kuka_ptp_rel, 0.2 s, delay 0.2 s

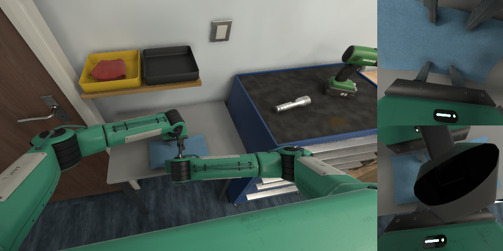R joints 40 24 -86 106 7 -83 85, 495 -32 801, 57 -1 -82, 0 -100 1, 50. L joints 63 9 -96 74 58 -71 -107, 600 -32 799, 15 0 -99, -1 100 0, 50. Torso joints 735. Base. Camera 129 -14 1520, 61 -11 -78, -18 -98 0

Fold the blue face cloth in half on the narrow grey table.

R: PTP_REL {A1 -0.11, A2 0.28, A3 0.10, A4 -0.07, A5 -0.11, A6 0.27, A7 0.09}
R: GRIP(29.7)
L: PTP_REL {A1 -0.03, A2 -0.46, A3 0.06, A4 -0.54, A5 0.04, A6 0.02, A7 -0.09}
L: GRIP(31.4)
